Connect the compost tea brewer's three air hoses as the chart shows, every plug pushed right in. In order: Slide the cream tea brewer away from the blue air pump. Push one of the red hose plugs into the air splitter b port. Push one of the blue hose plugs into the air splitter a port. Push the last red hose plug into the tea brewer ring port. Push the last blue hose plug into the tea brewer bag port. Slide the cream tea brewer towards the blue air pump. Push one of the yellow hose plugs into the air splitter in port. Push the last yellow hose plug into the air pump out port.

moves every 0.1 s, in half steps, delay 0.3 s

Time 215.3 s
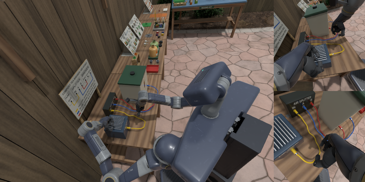C545 R470729415485591462481535592021t517522606i517572607m506544574r490540566l478539560e547716422 L428713378537593500498500400006t517468607i518438608m506456574r490460566l478461559e445695293

R516486517496490500500
R510492511496494500500
hold
R503500499500500500500
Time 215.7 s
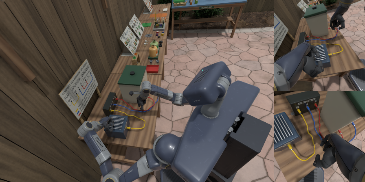C545 R476724422492588454467541585021t517522606i517572607m506544574r490540566l478539560e551715428 L429713378538593499498500400006t517468607i518438608m506456574r490460566l478461559e446695292

R503500499
hold
hold
hold
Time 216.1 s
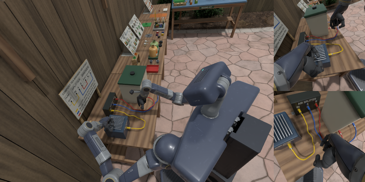C545 R476723423493588453465542584021t517522606i517572607m506544574r490540566l478539560e552714429 L429713377538593499498500400006t517468607i518438608m506456574r490460566l478461559e446695292

R505498499
hold
hold
hold
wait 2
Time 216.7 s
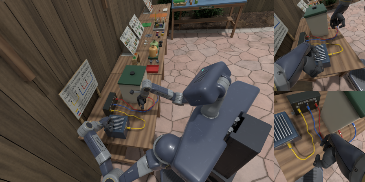C545 R477723423493588453465542584021t517522606i517572607m506544574r490540566l478539560e552714429 L429713377538593499498500400006t517468607i518438608m506456574r490460566l478461559e446695292

hold
hold
hold
hold
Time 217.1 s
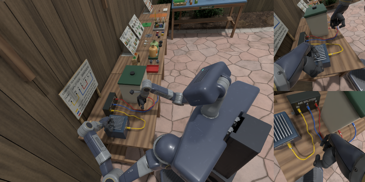C545 R477723423493588453465542584021t517522606i517572607m506544574r490540566l478539560e552714429 L429713377538593499498500400006t517468607i518438608m506456574r490460566l478461559e446695292

hold
hold
hold
hold
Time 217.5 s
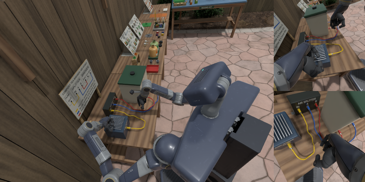C545 R477723423493588453465542584021t517522606i517572607m506544574r490540566l478539560e552714429 L429713377538593499498500400006t517468607i518438608m506456574r490460566l478461559e446695292

done
